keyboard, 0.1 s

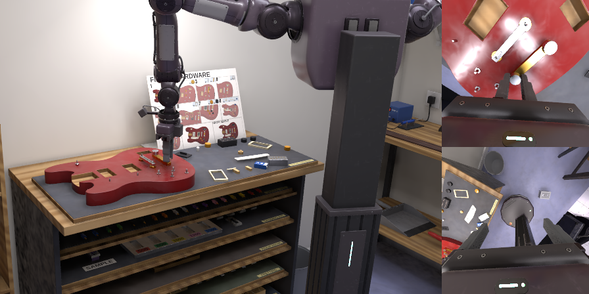R 508 275 1914, -1 100 0, 94 0 -33, 110. L -143 625 1700, 0 100 0, 24 0 97, 21. Base. Camera 714, 2 32 95, 100 -5 0

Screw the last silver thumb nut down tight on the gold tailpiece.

L> e12 x21
